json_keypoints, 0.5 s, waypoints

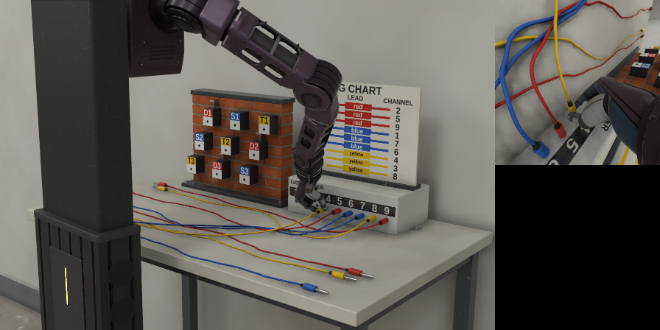R 500 -156 40, 67 -26 -70, -8 91 -41, 2, tips 13 29 104, 14 49 105, 6 38 53, -8 36 47, -18 35 43. Base. Camera -912 -1335 561, 68 70 -22, 72 -70 0
{"arm": {"points": [419.5, -125.7, 123.8, 500.7, -166.2, 44.5, 498.9, -146.5, 35.6], "thumb": [13.1, 29.4, 103.8], "index": [13.6, 49.4, 104.9], "middle": [5.9, 37.9, 53.0], "ring": [-8.1, 35.7, 46.7], "little": [-18.3, 34.6, 42.7]}, "base": [0.0, 0.0, 0.000]}

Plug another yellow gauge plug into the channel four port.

{"arm": {"points": [429.2, -124.9, 124.5, 510.5, -164.7, 45.1, 508.8, -146.6, 36.8], "thumb": [15.1, 53.4, 93.1], "index": [18.6, 25.5, 93.0], "middle": [5.9, 38.0, 52.9], "ring": [-8.2, 35.8, 46.5], "little": [-17.8, 33.7, 43.6]}, "base": [0.4, 0.0, 0.000]}
